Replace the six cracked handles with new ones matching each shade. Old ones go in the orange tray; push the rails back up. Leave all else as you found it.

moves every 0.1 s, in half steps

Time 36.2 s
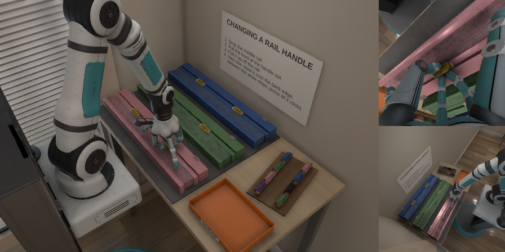C543 R476729466503600502581497559018t500484647i613463629m511514646r489514646l387463629e448577423

Rt500505500m498496500r503497500
Rt500505500m497497501r502497501
R497504495500500500500t500505500m497497501r502497501
Rt500505500m497497501r503497501
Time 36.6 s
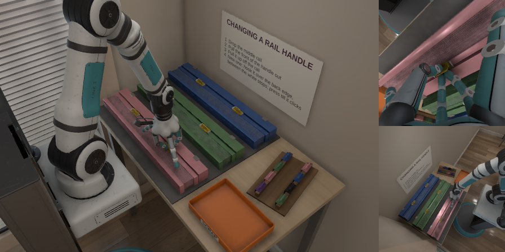C543 R476729466503600503581496559008t500489647i613463629m507510647r492511646l387463629e448577423

Rt500500499m497496500r503496500
Rt500499499m497496500r503496500
Rt500502499m499499499r501500499
Rt500516491i497501503m492490492r508491492l503501503
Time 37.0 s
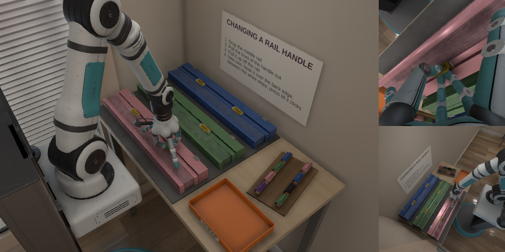C543 R476730466503600503581496559004t500490646i613463629m506507647r493508647l387463629e448577423

Rt500528481i494502505m485481483r515482483l506502505
Rt500534471i494502505m481475474r519475475l506502505
Ri494502505l506502505
Ri494502505l506502505
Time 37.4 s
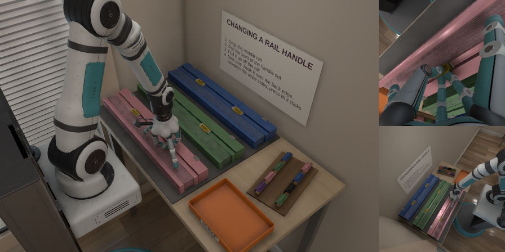C543 R476730466502600502581497559001t500492646i606465635m505507646r494507646l394465635e448578424

R493500493i494502505m482475475l506502505
R487500487i494502504l506502504
R477500479t500530473i494502504l506502504
R465500473i494502504l506502504
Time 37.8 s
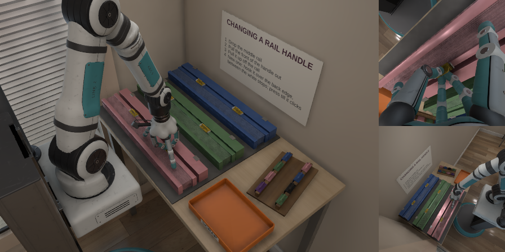C543 R474730464503600503581496559000t500494645i599468640m505507646r494507646l401468640e447577423

R464500471i494502504r519475475l506502504
R468500473
R477500479
R483500485
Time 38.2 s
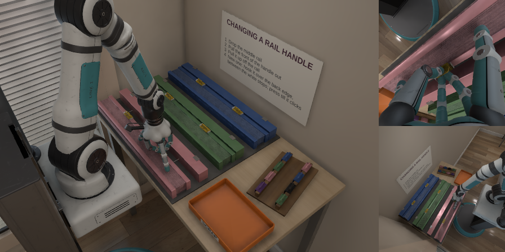C543 R469730461503600503581496559000t500494645i594469643m505507646r494507646l406469643e444575421

hold
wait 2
R497494495
R499490496
R501484497
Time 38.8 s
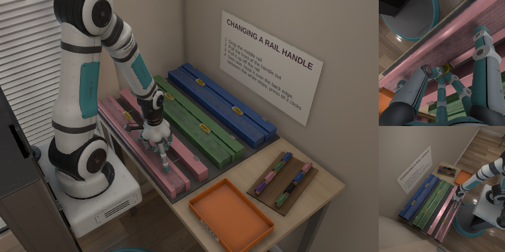C543 R469730461503600502581496559000t500494645i594470643m505507646r494507646l406469644e444575420

R501480497
R499484496
hold
hold
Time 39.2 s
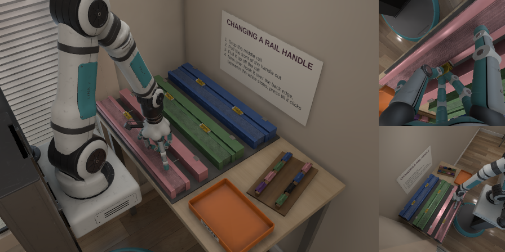C543 R469728461503600502581496559000t500494645i594470643m505507646r494507646l406469644e443575418

hold
R501498497t500530474r520475474
R502502499
R506502501
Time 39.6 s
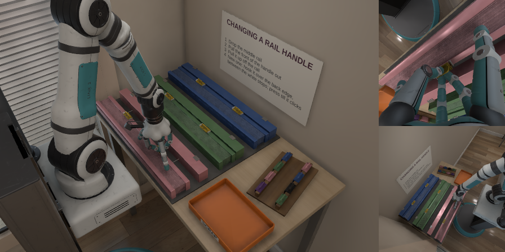C543 R469728461503600502581496559000t500494645i594470643m505507646r494507646l406469644e444575419

R511500505
R511496505
R507488503
R503470501
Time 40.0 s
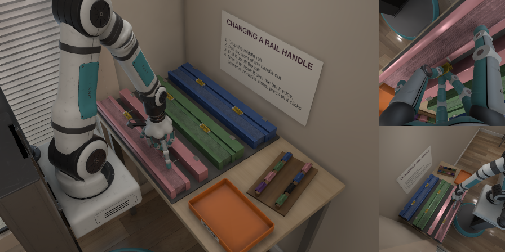C543 R471726462503600502581497559000t500494645i594470643m505507646r494507646l406469644e444575419

R499456498
R498460497
R499474496
R501488497
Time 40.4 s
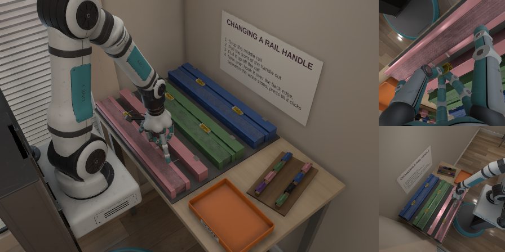C543 R471719462503600502581496559000t500494645i594470643m505507646r494507646l406469644e440572412

hold
hold
R520492482500486500500
R541486464500472500500
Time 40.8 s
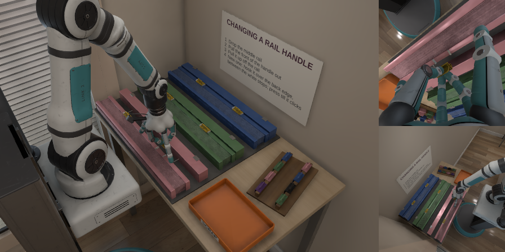C543 R474718460503600503576496564000t500494645i594470643m505507646r494507646l406469644e440572411

R560484446498456501500
R573488436497444499500
R579492434497438499500
R580496433497436499500
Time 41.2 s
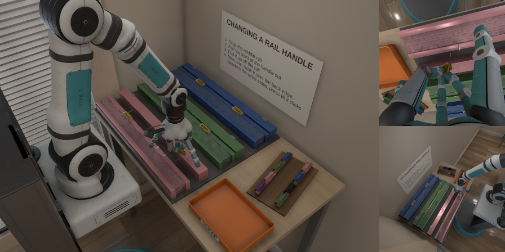C543 R487716449501600502549497587000t500494645i594470643m505507646r494507646l406469644e443571406

R579498431497436499500t501529475r521475473
R581500430496438498500
R579504431496438498500
R580508433497436499500
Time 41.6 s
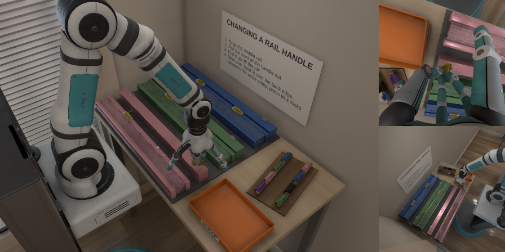C543 R506717433500600501499499600000t500494645i594470643m505507646r495507645l406469644e450573404

R580512433497436499500
R578516432499438498500
R570522439499442498500
R561526448497448499500
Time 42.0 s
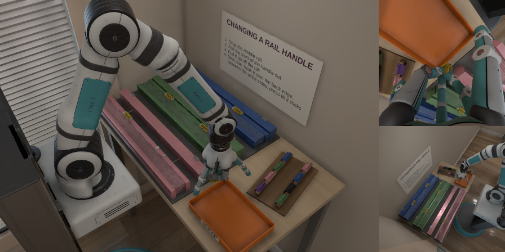C543 R522721419499600501455499590000t500494645i594470643m505507646r495507645l406469644e462577402

R542524463497460499500
R523518477499474498500
R508510490499486498500
R502502496
